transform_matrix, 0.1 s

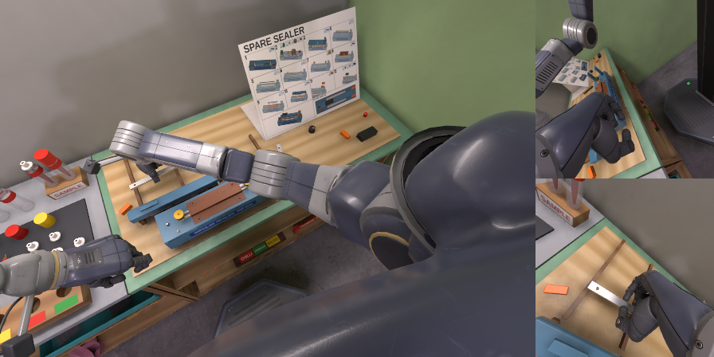R 577 67 54, -20 0 -98, 98 2 -20, 3, tips 18 33 107, 19 58 108, 6 43 69, -10 40 61, -21 40 55. L 307 170 135, -1 0 -100, 0 100 0, 8, tips 17 -30 106, 18 -63 107, 7 -43 74, -10 -40 66, -21 -39 59. Base. Head -30 60. Camera 92 -31 682, 43 -25 -87, -50 -87 0
right matrix: -0.016 0.979 -0.204 0.577 1.000 0.016 -0.001 0.067 0.002 -0.204 -0.979 0.054; gripper: 0.003; thumb: 0.018 0.033 0.107; index: 0.019 0.058 0.108; middle: 0.006 0.043 0.069; ring: -0.010 0.040 0.061; little: -0.021 0.040 0.055
left matrix: -1.000 -0.005 -0.006 0.307 -0.005 1.000 -0.003 0.170 0.006 -0.003 -1.000 0.135; gripper: 0.008; thumb: 0.017 -0.030 0.106; index: 0.018 -0.063 0.107; middle: 0.007 -0.043 0.074; ring: -0.010 -0.040 0.066; little: -0.021 -0.039 0.059
base: 0.000 0.000 0.000
head: -0.524 1.046

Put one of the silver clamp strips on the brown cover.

right matrix: -0.017 0.978 -0.207 0.550 1.000 0.017 -0.002 0.043 0.001 -0.207 -0.978 0.080; gripper: 0.000; thumb: 0.018 0.037 0.104; index: 0.019 0.053 0.106; middle: 0.006 0.043 0.067; ring: -0.010 0.041 0.060; little: -0.021 0.040 0.054
left matrix: -1.000 -0.005 -0.006 0.307 -0.005 1.000 -0.001 0.170 0.006 -0.001 -1.000 0.135; thumb: 0.017 -0.030 0.105
